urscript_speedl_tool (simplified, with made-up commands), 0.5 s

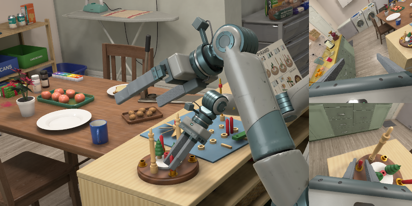R -15 805 1577, -65 71 -27, -39 -1 92, 33. L -60 385 1077, -76 52 40, 61 36 70, 128. Base. Camera 876, -3 35 94, 100 9 0

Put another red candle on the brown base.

right: speedl(in_tool([0.000, 0.000, -0.026, 0.00, 0.00, 0.00]), a=5)
right: rq_move(189)
left: speedl(in_tool([0.000, 0.000, -0.001, 0.00, 0.00, 0.00]), a=5)
left: rq_move(0)
set_base([0.000, 0.000, 0.000])
